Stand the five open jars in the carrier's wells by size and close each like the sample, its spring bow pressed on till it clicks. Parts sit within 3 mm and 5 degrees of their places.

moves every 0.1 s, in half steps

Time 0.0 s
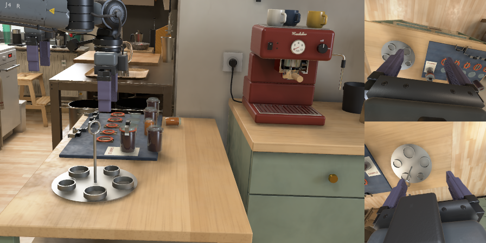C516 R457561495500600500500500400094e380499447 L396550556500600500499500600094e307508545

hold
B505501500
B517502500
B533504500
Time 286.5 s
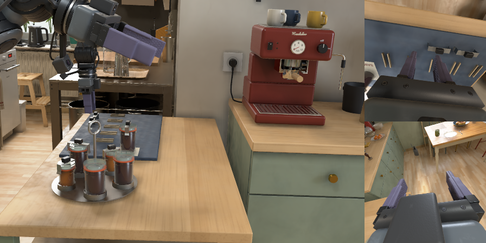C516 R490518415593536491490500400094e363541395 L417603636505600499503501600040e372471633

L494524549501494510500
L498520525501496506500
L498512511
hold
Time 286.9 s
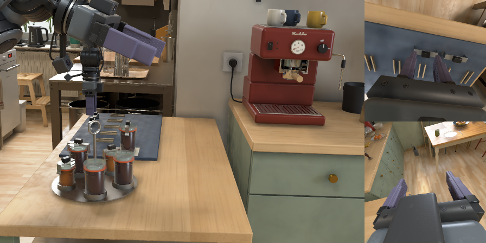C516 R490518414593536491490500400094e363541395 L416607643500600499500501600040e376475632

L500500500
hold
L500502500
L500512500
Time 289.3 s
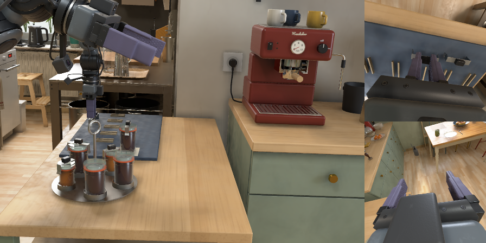C516 R490518415593536491490500400094e363541395 L416609641500600499500501600021e377476632

L535462442500520500500
L546466422500526500500
L548472412500530500500
L545476405500530500500
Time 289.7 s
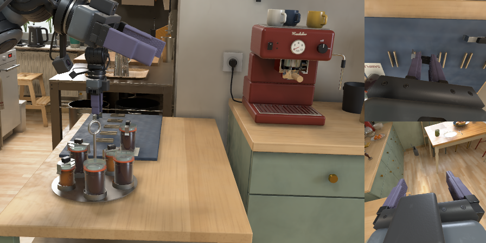C516 R490518414593536491490500400094e363541395 L425602626500600500519500598021e378474632

L542478403500530500500
L537480403499530502500
L532482399499530502500
L528482399500530500500e542514487
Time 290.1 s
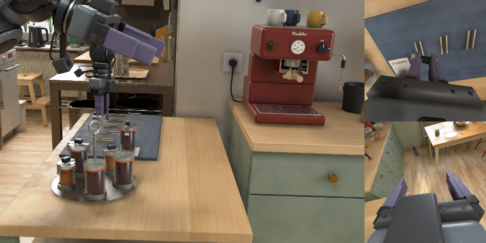C516 R490518415593536491490500400094e363541395 L434597604500600500541501591021e385478630

L521480399500530500500e546512485
L514480397500530500500
L508480396500532500500
L502480394500530500500
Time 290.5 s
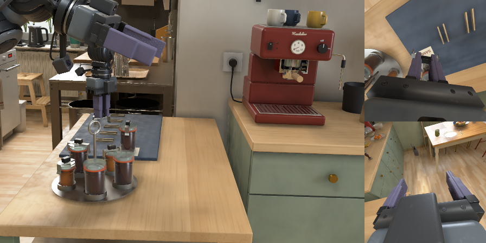C516 R490518415593536491490500400094e363541395 L437593584500600500559500581021e396481626

L497482395499530502500
L490482395499530502500e559522464
L484480396500530500500e561520461
L480480399500530500500e561522454
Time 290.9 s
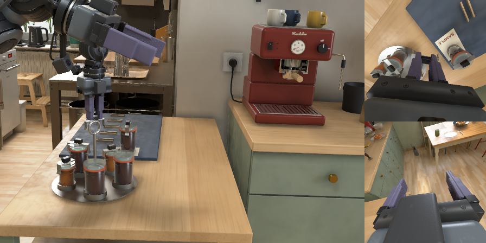C516 R490518414593536491490500400094e363541395 L435588557500600500578500562021e408486618

L477482399500530500500e564524446
L476482398500532500500e569522435
L474482397499532502500e582504422
L475482395499530502500e593484405
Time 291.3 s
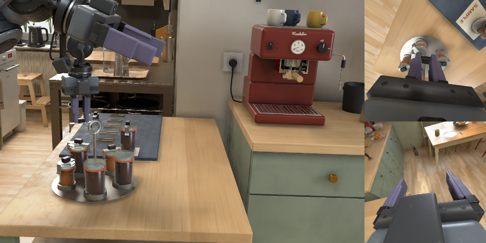C516 R490518414593536491490500400094e363541395 L429584534499600499591501542021e424490603

L483484398500530500500e592474388
L490486398500530500500e582470382
L511490402500530500500e565472385
L534496408500530500500e545482398
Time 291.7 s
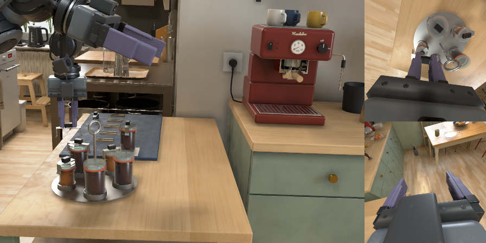C516 R490519414593536491490500400094e363541394 L428581512500600500598500520021e442484578

L561502425499530502500
L579512442499530502500
L577526462500526500500
L562536478498518499500
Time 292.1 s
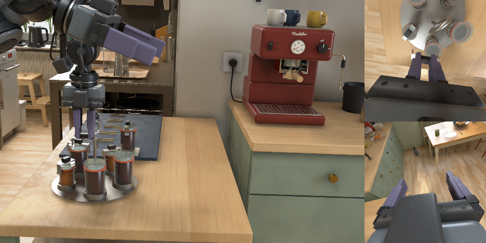C516 R490518414593536491490500400094e363541394 L443584498498600500600502498021e446483564

L536536492498510499500
L513530499
L503516499501502498500
L500504500
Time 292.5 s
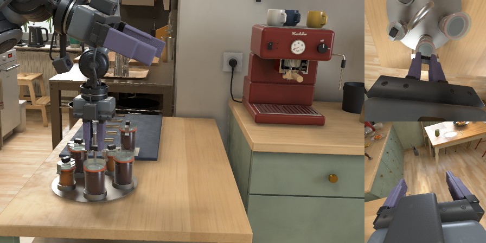C516 R490518414593536491490500400094e363541394 L448590497499600500600501492021e446486561

hold
hold
L500500500
L498504499
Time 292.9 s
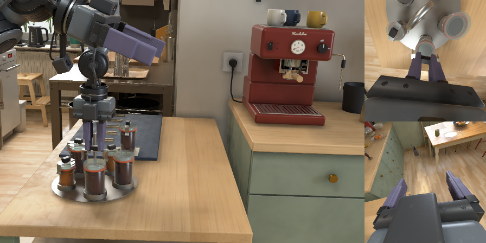C516 R490518414593536491490500400094e363541394 L448590497499600500600501492021e446486561

L499506497
L498508499
L500510500
L500512500
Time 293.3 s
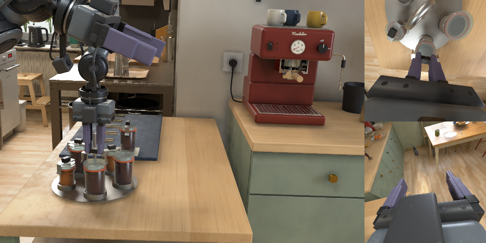C516 R490518415593536491490500400094e363541394 L447593497499600500600501492021e445487561

L500512500
L500512500
L500512500
L500510500
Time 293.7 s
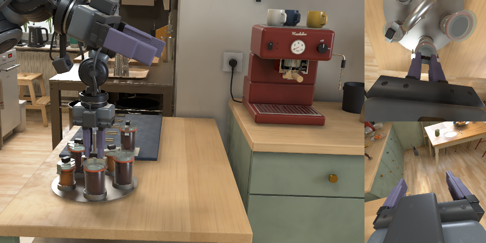C516 R490518414593536491490500400094e363541394 L447595497499600500600501492021e445489560

L500510500
L500510500e501498498
L500512500
L500510500
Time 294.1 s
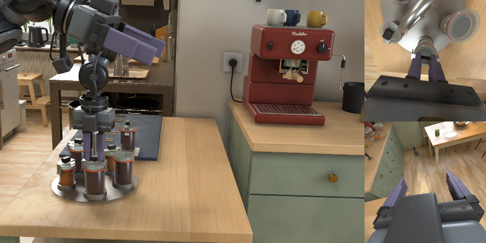C516 R490518414593536491490500400094e363541394 L447598497499600500600501492021e445490559

L500510500
L500512500
L500516500
L500520500
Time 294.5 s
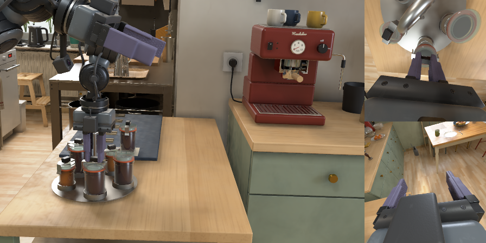C516 R490518415593536491490500400094e363541394 L448598497499600500600501492021e445490559

L499518502
L498512499
L498506499
L498502499
L500496500
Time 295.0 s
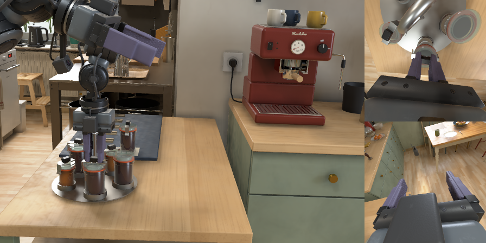C516 R490519415593536491490500400094e363541394 L448598497499600501600501492021e445490559

L500494500
hold
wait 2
L500500500
L500502500498500499512
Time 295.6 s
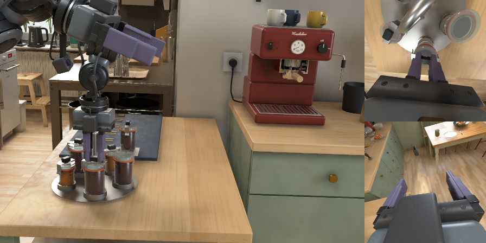C516 R490518414593536491490500400094e363541394 L447598497499600500600501492021e445490559

L500502500
hold
hold
hold
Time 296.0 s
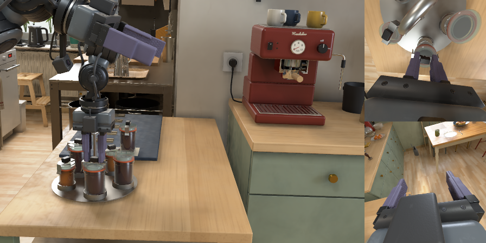C516 R490518414593536491490500400094e363541394 L448598497500600500600500492033e445490560

hold
hold
hold
L502488501
L507476504500498500500
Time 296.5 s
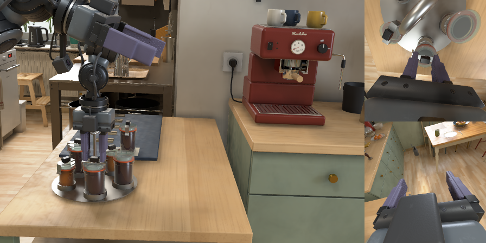C516 R490518414593536491490500400094e363541394 L447598497500600500600500492033e445490560

L527466517500490500500
L549464534500484500507
L564472556502478501500
L571482570500474500500e495476547
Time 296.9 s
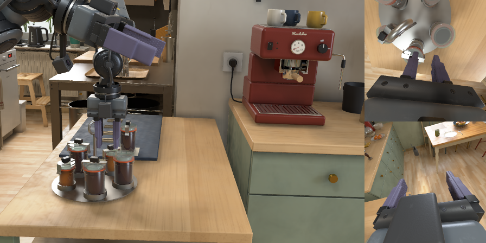C516 R490518414593536491490500400094e363541394 L457590505500600500600500504038e445485567

L561490585500472500500e488476562
L544496598500472500500
L516502604500472500500
L490504603500474500500
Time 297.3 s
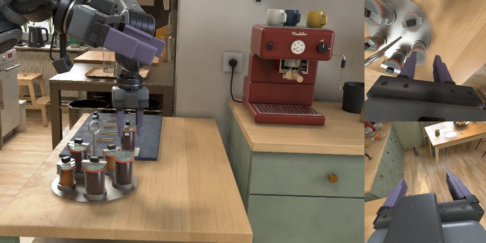C516 R490518415593536491490500400094e363541394 L467589525500600500597500525040e441481582

L469506602500474500500
L457506599500472500500e449488586
L449506596500472500500
L446504594500472500500
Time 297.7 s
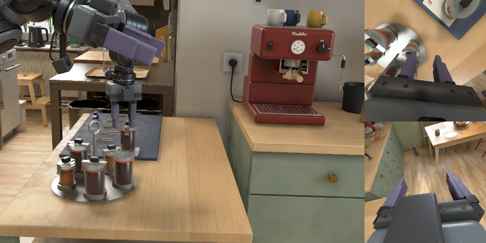C516 R490518415593536491490500400094e363541394 L459590547500600500589500545040e429479602

L440506595500472500500
L444506593500472500500
L446506594499472502500
L449504596500472500500e421482556
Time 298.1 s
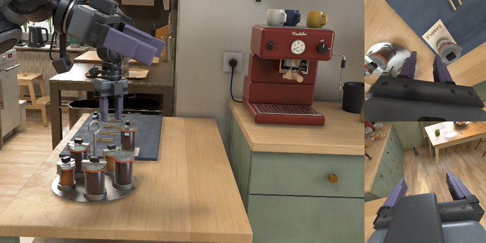C516 R490518415593536491490500400094e363541394 L446591568500600499577501563040e412478618

L451504597502472501500
L454504596500472500500
L456506600500472500500
L459506602500474500500
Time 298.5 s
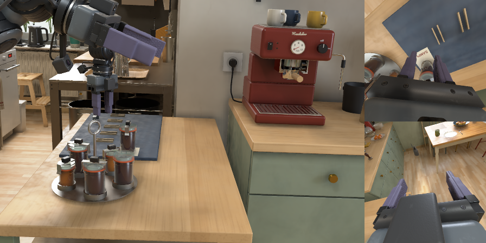C516 R490518414593536491490500400094e363541394 L437592588500600499564501577040e394474628

L463504600500474500500
L464504603500472500500
L466506604500472500500
L470506605500472500500
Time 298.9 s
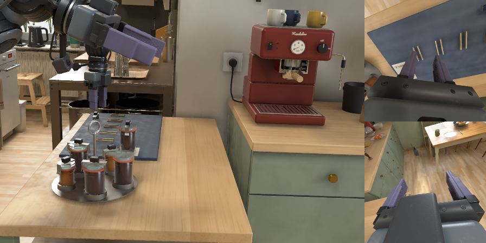C516 R490518415593536491490500400094e363541394 L428593614500600499544501590040e379470632

L473506604500472500500
L473508604500472500500
L473510604500472500500
L474514605500472500500
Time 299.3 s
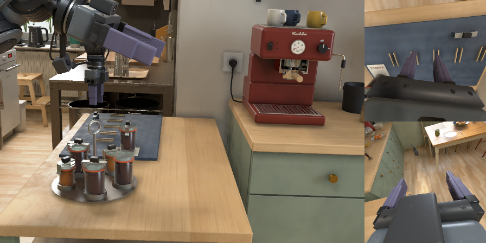C516 R490518415593536491490500400094e363541394 L422595637500600499524501597040e373469633

L477520605502472501500
L478526600503474499500
L482536586501478498500
L484542568500482500500e544530491
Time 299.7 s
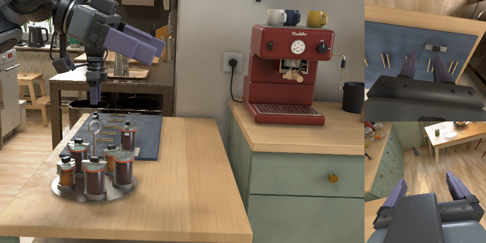C516 R490518415593536491490500400094e363541394 L417600657500600499506501600040e377473632

L491538539500490500500
L501528517501496498500
L497518505
hold
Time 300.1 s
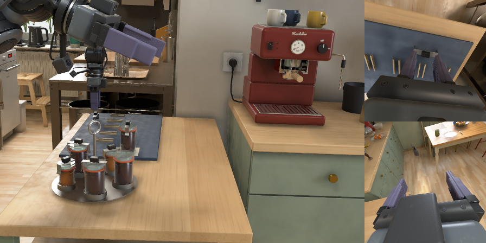C516 R490518414593536491490500400094e363541394 L416608664500600499499501600040e383477630

hold
hold
hold
L498512499
L498524499500498500500
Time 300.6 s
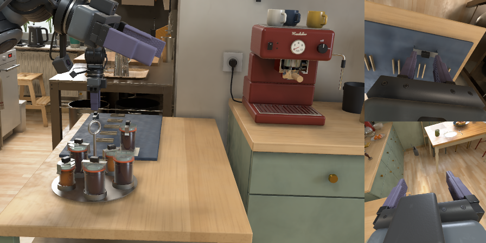C516 R490518415593536491490500400094e363541394 L416608664500600499499501600040e384478630

L498530499
L500528500
L500516500
hold
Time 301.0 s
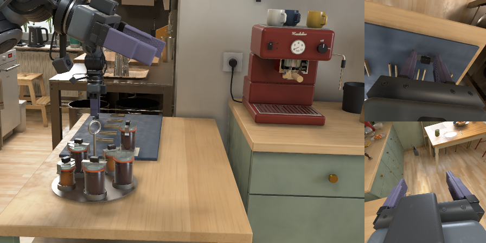C516 R490518414593536491490500400094e363541394 L415614664500600499498501600040e387483629

hold
L500500500500500500460
hold
hold
hold
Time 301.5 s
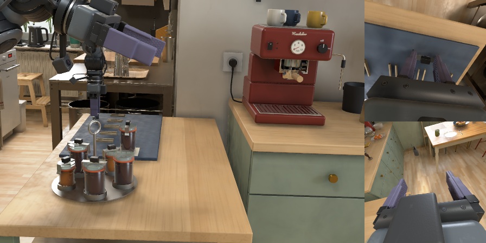C516 R490518414593536491490500400094e363541394 L415614664500600499498501600040e387482629

hold
hold
hold
hold
L500490500
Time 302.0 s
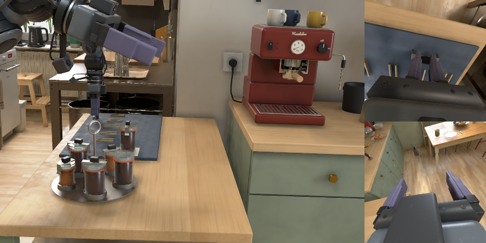C516 R490518415593536491490500400094e363541394 L415614664500600499498501600021e387482629

L502476497
L505464484500506500500
L511460464500514500500
L522460438500520500500
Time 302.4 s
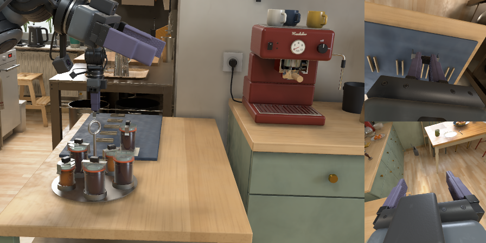C516 R490518415593536491490500400094e363541394 L417607660501600499503501600021e382476631

L527462418499526502500
L530466407499530502500
L532470404500532500500
L532474404500532500500
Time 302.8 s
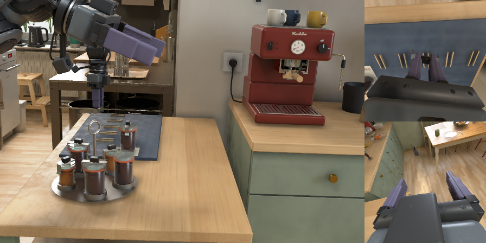C516 R490518415593536491490500400094e363541394 L423599641500600500525500597021e377471633

L532476404499532502500
L532476404499532502500
L532476404500532500500
L530476403500532500500
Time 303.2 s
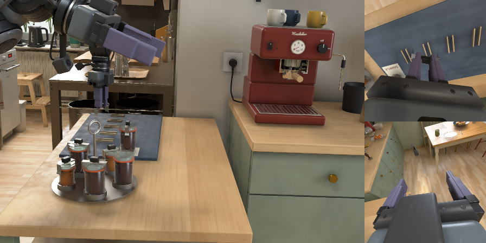C516 R490518415593536491490500400094e363541394 L430593619500600500548500587021e380471632

L530476403500530500500e538498494
L532476404499530502500
L535474403497532501500
L532476404500532500500
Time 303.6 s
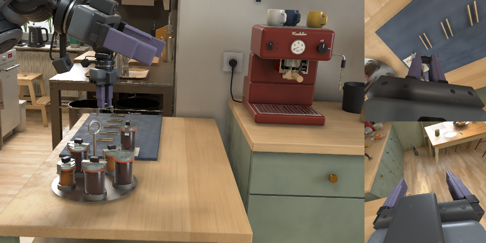C516 R490518414593536491490500400094e363541394 L437588597500600499568501573021e390471630

L532476404500532500500
L533476402500532500500
L533478402500532500500e575502465
L532480404499532502500
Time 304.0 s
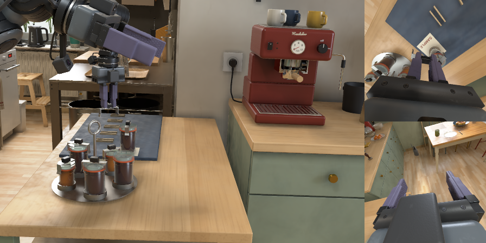C516 R490518414593536491490500400094e363541394 L444583576500600500584500554021e405473623

L532480404499532502500
L531482401500532500500
L532484399500532500500
L533488402500532500500e576498430
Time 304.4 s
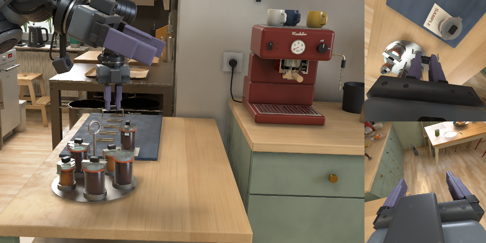C516 R490518414593536491490500400094e363541394 L450579556499600500594501535021e422474611

L533492402500532500500
L534496400500532500500
L532502399498532499500
L532514404498532499500
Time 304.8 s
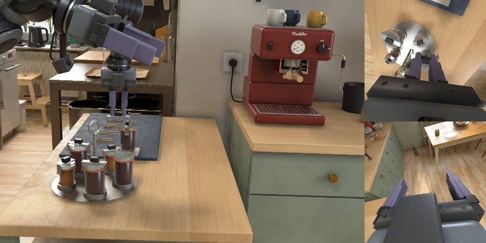C516 R490518414593536491490500400094e363541394 L458578531499600500600501507021e437476593

L528526409500530500500
L524540427500524500500e532520421
L516550450500516500500
L508544477498508499500
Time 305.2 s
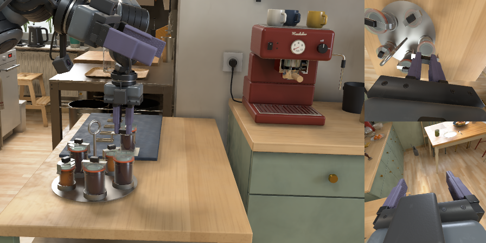C516 R490518414593536491490500400094e363541394 L463586515499600500599501489021e444481575

L503530492
L503516499
L500504500
hold
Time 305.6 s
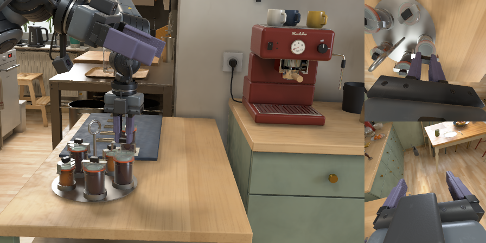C516 R490518415593536491490500400094e363541394 L464591514499600500599501488021e444483574

hold
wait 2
L502502501
L503506502
L502508501
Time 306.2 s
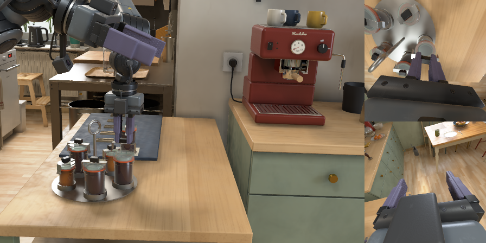C516 R490518415593536491490500400094e363541394 L464591514499600500599500488021e444484574

L501510498
L500512500
L500512500
L500510500
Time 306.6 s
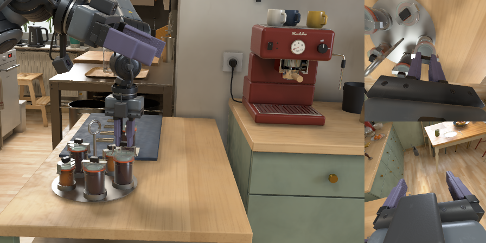C516 R490518415593536491490500400094e363541394 L464593514499600499599500488021e443485573

L500510500
L500510500
L500512500
L500512500
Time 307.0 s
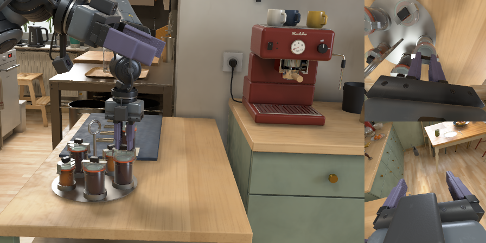C516 R490518415593536491490500400094e363541394 L464596514499600500599501488021e443486573

L500510500
L499510502
L499512502
L500512500
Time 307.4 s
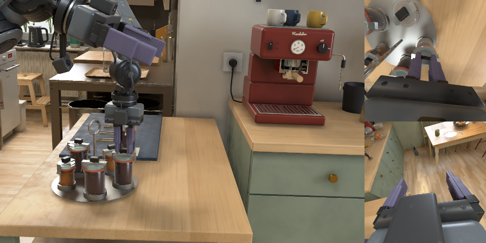C516 R490518415593536491490500400094e363541394 L464598514499600499599501488021e443488572

L500514500
L500518500
L500520500
L500514500501500498500
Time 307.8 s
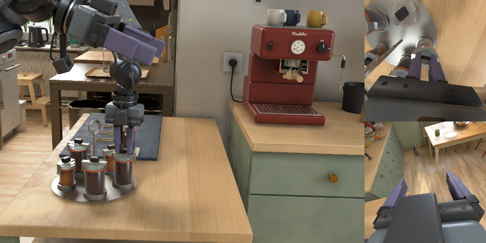C516 R490519415593536491490500400094e363541394 L464598514499600499599501488021e443488572

L500510500
L500504500
L502500501
L502494501
